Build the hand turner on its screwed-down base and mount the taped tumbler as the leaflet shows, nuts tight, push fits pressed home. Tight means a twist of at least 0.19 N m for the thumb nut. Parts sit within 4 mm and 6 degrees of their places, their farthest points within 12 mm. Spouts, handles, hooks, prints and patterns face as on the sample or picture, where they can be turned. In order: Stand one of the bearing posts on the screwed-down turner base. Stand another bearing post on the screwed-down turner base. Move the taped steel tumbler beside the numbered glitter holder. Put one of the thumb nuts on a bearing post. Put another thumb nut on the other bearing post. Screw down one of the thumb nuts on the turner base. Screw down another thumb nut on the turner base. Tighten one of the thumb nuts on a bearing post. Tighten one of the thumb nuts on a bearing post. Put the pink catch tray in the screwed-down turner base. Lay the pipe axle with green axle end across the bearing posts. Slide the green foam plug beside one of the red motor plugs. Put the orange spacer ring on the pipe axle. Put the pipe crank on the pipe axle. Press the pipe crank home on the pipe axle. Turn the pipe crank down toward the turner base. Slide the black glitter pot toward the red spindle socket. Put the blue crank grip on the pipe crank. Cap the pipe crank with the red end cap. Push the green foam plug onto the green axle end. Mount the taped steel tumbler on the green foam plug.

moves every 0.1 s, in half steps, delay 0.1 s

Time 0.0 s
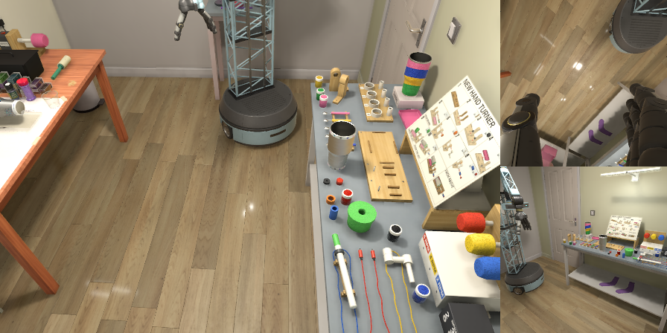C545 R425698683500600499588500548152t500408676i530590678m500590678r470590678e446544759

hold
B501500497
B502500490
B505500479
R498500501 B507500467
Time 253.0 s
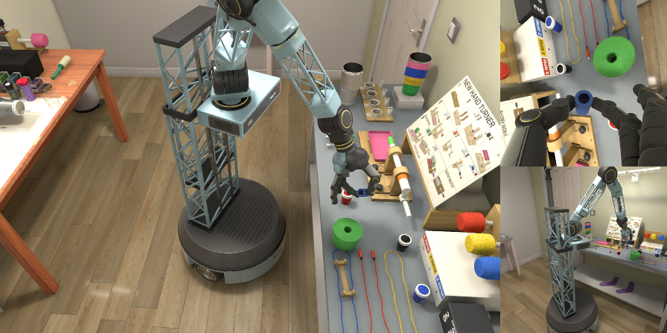C545 R587737456542587472418549528023t500475675i530595676m500521677r470594676e491585497

R524490488511490491500e459526453
R523492487512492490500e438542432
R521490485512492490500e428552425
R523492487512490490500e425562419
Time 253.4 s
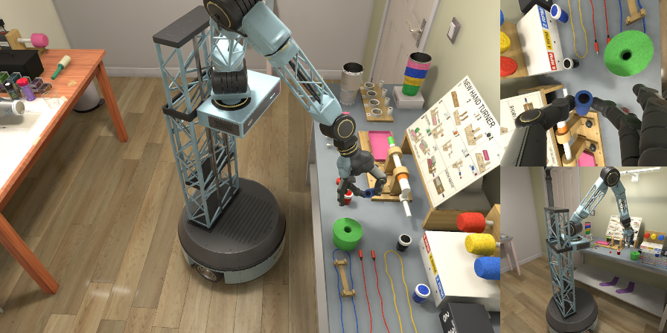C545 R592735454548586482419552528023t500475675i530594676m500521677r470594676e481592486

R523490487512490490500e423570419
R523494487512490493500e429584416
R525500487513490494500
R527504486512488495500
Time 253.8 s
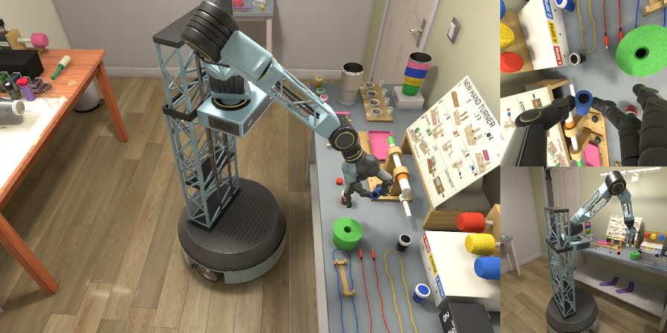C545 R596734451553584492419553527023t500475675i530594676m500521677r470594676e467608470

R527506486513488497500
R525506487513488497500
R527506488515488496500
R526506484513488497500
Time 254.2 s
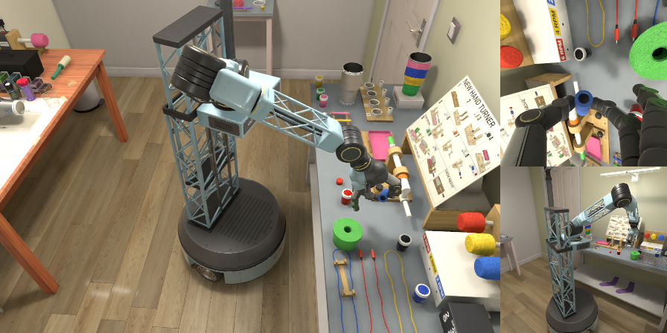C545 R602735449555584505418552525023t500475675i530594676m500521677r470594676e460627457

R527506486513488497500
R528506487512488495500
R530512486514486499500
R533524480519482505500
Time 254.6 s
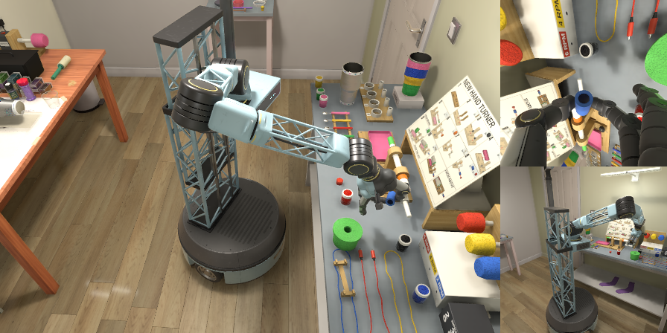C545 R607737446555582517417551522023t500475675i530594676m500521677r470594676e460645449

R542536478523478509500
R543544477526476510500
R545546479526474512500
R539556481525476518500
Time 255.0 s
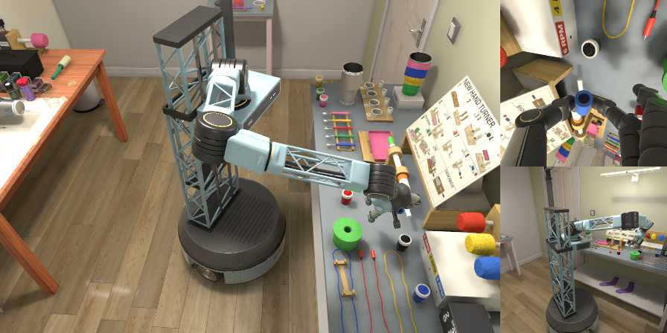C545 R615744442545580540411542516023t500475675i530594676m500521677r470594676e473667442

R535566486525476524500
R531570490522478526500
R533562493515484521500
R540552498507492512500
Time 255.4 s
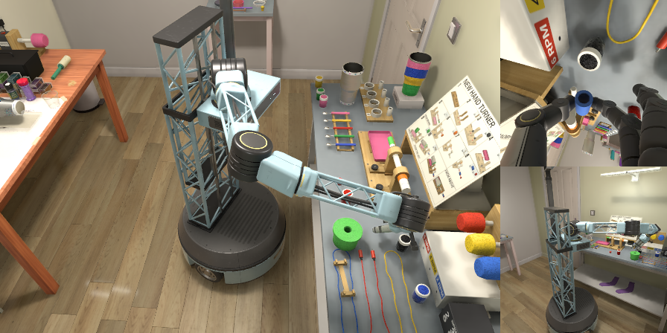C545 R621757440525578558404526507023t500475675i530594676m500521677r470594676e498682443

R540540501
R537534501
R528526500
R520516499
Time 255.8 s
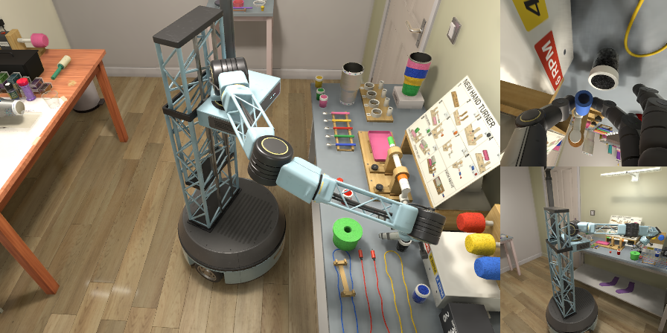C545 R628765441523577559403524506023t500475675i530594676m500521677r470594676e508688445

R509506498
hold
R500500500
hold
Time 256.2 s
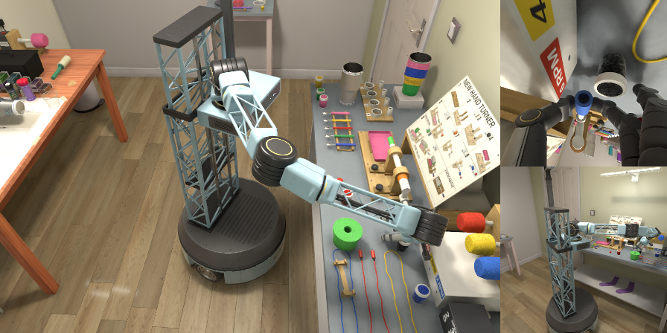C545 R629765440523578558403524507023t500475675i530594676m500521677r470594676e510688445

hold
R502500506500500497500
R503502510501498494500
R501502514499498493500
R503502516
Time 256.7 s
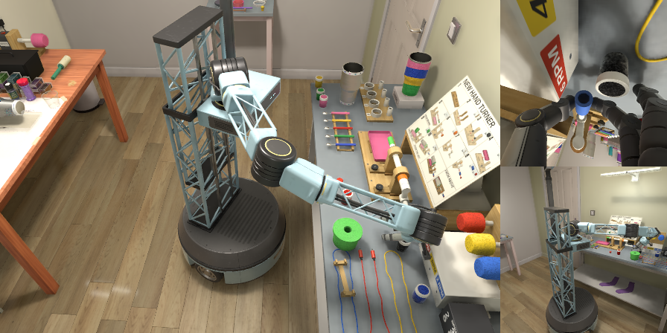C545 R630766442525577559404526506023t500475675i530594676m500521677r470594676e508689445

R500500518500500497500
R501500523
R493500529
R491500539
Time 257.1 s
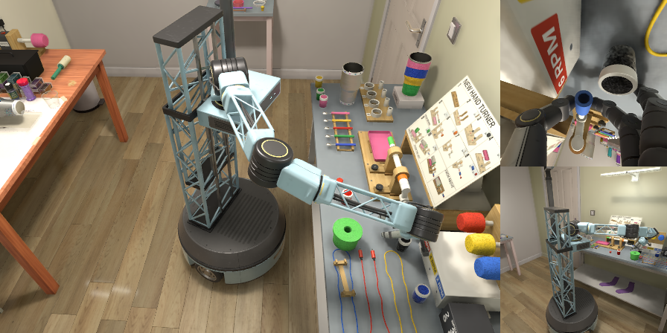C545 R630766445526577559404528506023t500475675i530594676m500521677r470594676e506689444

R491500549
R494500552
R498498548
R501500538
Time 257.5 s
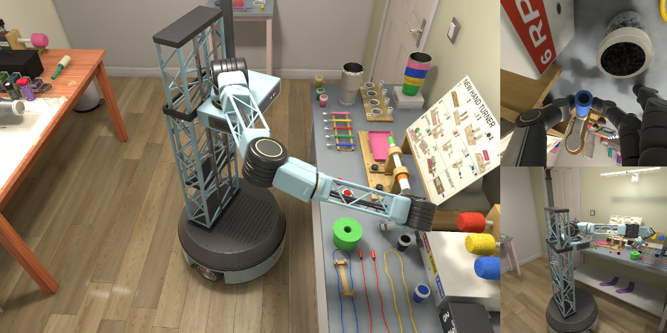C545 R629766455526577558404528506023t500475675i530594676m500521677r470594676e501687443

R503500526
R501500514
hold
hold
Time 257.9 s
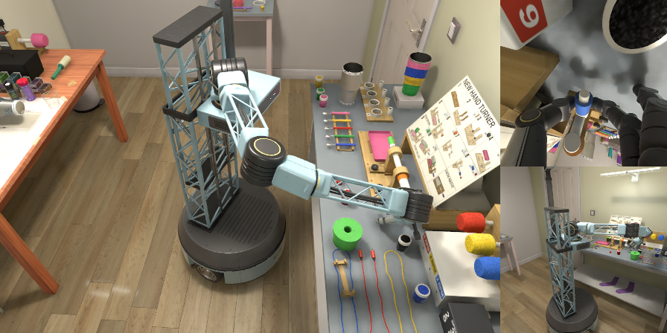C545 R629766460526577558404528506023t500475675i530594676m500521677r470594676e501686443

hold
Rt500507498m500490497
Rt500499500m500499500
Rm500501500
Rt500499500
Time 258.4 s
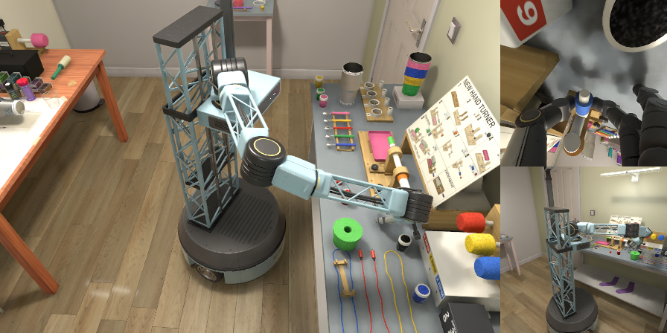C545 R629766460526577559404528506025t500474675i530594676m500523678r470594676e501686443

Rt500499500
Rt500499500i500502499m500501500r500502499
Rt500495500i500506497m500505500r500506498
Rt500493500i500516492m500508500r500517491
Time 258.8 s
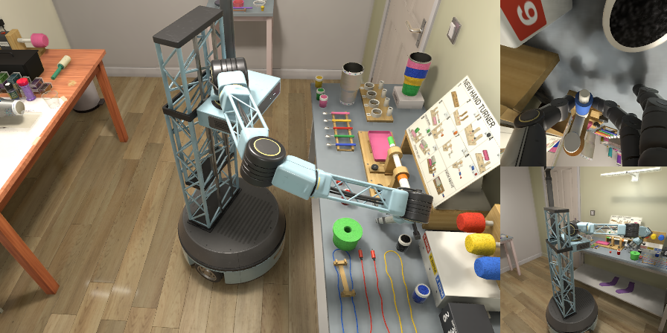C545 R629766460526577559404528506028t500473676i530595676m500524678r470595676e501686443

R493490498t500497500i500516491m500503500r500519489
R474458488t500496500i500516490m500504500r500518488
R450428487i500515489r500514490
R425412513i500512491
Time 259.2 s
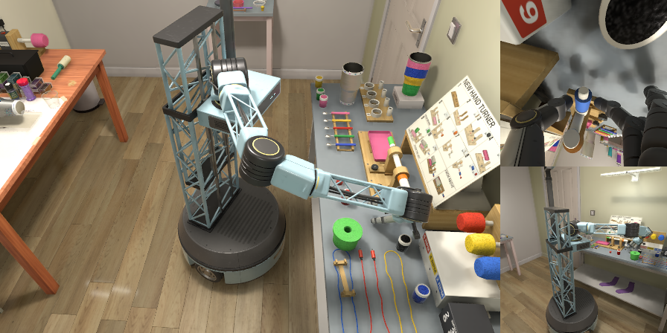C545 R626761458526577559404528506038t500468676i530613666m500530678r470615664e496682442

R409420549i500508493r500507495e398426493
R400434577498500501500i500504496r500504497
R399452588491498502500e396426506
R407472592474496506500i500502499e412436510
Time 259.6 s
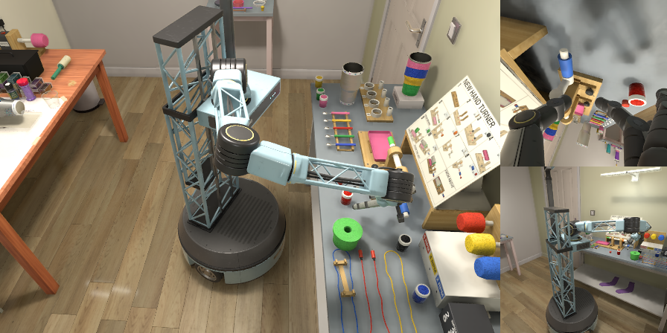C545 R608747468526578557404528506041t500466676i530623658m500531678r470624657e475667442

R418482589459496507500e433440513
R426492589448496509500e461440516
R432502590441496510500r500501499e488434517
R436510589436496511500e520442515
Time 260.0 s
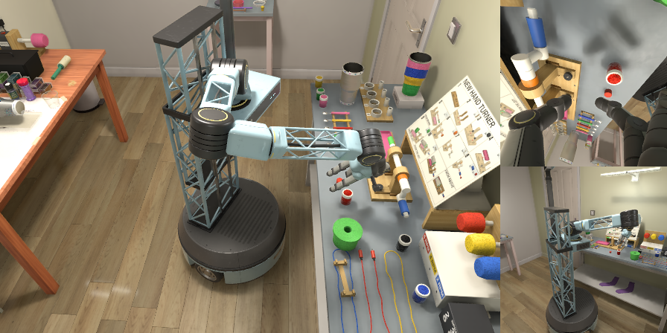C545 R592744485521592532403524497042t500466676i530625657m500531678r470624658e466654445

R446522586438498510500e561446517
R455534581441498510500e599442522
R463540575442498509500e629462521
R477538557450498508500e637478522
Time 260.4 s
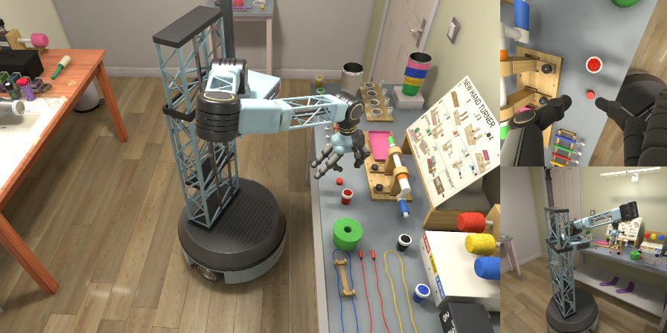C545 R581750501515599492402514487042t500466676i530625657m500531678r470623658e482644449

R491534536457498507500e637484527
R498532525462500508500
R498532525464500506500
R499532524464500506500
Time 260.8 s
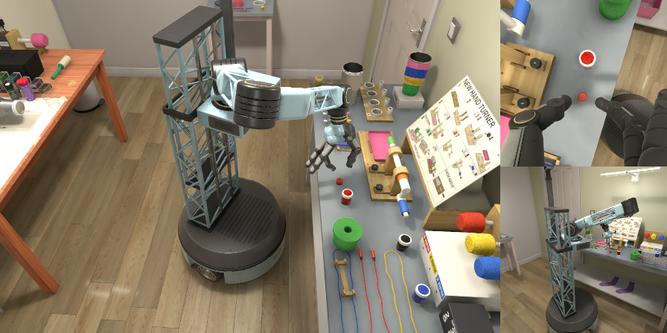C545 R578756508511592463402505483042t500466676i530625657m500531678r470623658e508641455

R502534519464498506500
R507536518464498506500e639526556
R507528512471500506500
hold
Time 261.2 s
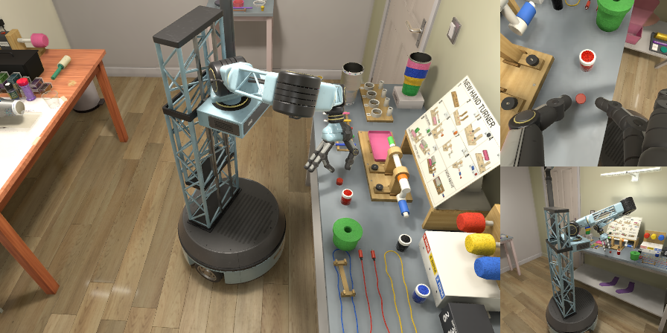C545 R579763511508581442402497482042t500466676i530625657m500531678r470623658e533644465

hold
hold
R500502500
hold
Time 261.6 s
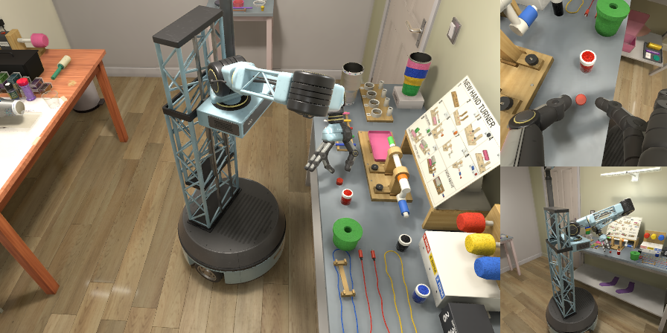C545 R579763511507579439402495482042t500466676i530625657m500531678r470623658e535645466

hold
R503526495
R507550489498500501500
R507558486
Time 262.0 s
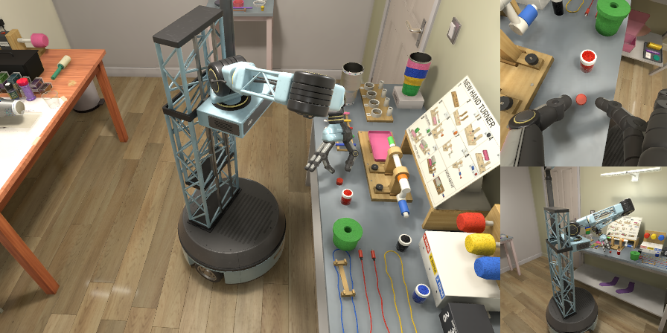C545 R580767511507579439402495482042t500466676i530625657m500531678r470623658e537648466

R504546486e509538492
R501532489
R499520493
R500508497
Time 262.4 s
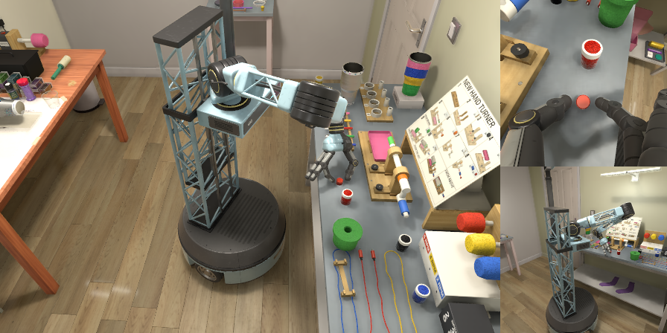C545 R581775508507578438402494482042t500466676i530625657m500531678r470623658e539654465

hold
hold
Rt500501500m500499500
Rt500505500m500495500
Rt500508500m500492500
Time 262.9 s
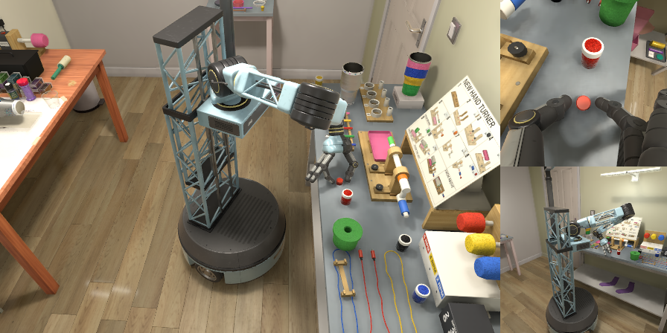C545 R581776508507578438402495482040t500467676i530625657m500530678r470623658e539654465

Rt500511500m500489500
Rt500511500m500489500
Rt500503499m500495498r500501499
Rt500510496i500497503m500483493r500498502
